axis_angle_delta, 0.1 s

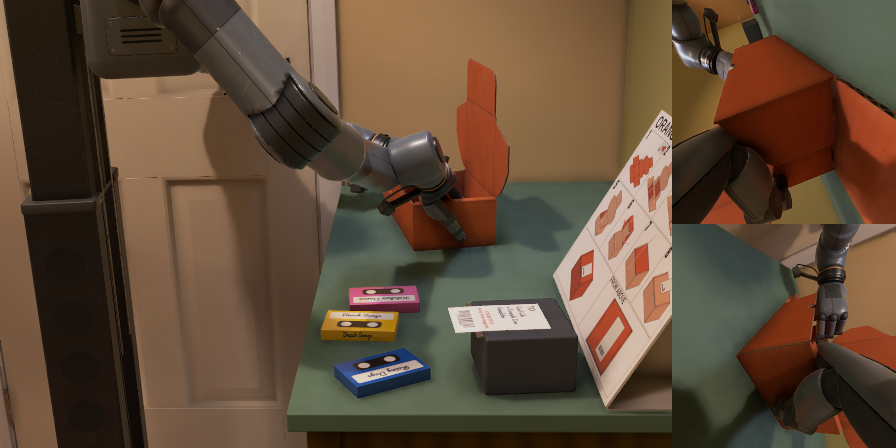R 521 45 28, 54 7 -84, -6 100 5, 4, tips 17 38 122, 25 58 122, 6 59 123, -14 60 120. L 548 253 69, 94 12 -31, -15 98 -9, 0, tips 14 -37 107, 24 -50 109, 6 -45 64, -14 -43 56. Base. Camera 244 -1475 544, 4 95 -31, 100 -6 -4

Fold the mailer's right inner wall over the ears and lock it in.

right position: 0.1 0.1 -1.1; rotation: 0.21 -0.87 0.44 1.0; gripper: 0.0; thumb: 0.0 0.3 -0.1; index: 0.0 -0.1 -0.1
left position: 0.1 0.1 -0.5; rotation: 0.81 0.56 -0.18 0.6; thumb: 0.5 -1.8 -1.1; index: -0.1 1.4 -1.2; middle: 0.0 0.0 0.0; ring: 0.0 0.0 0.0
base: 0.0 0.0 0.0
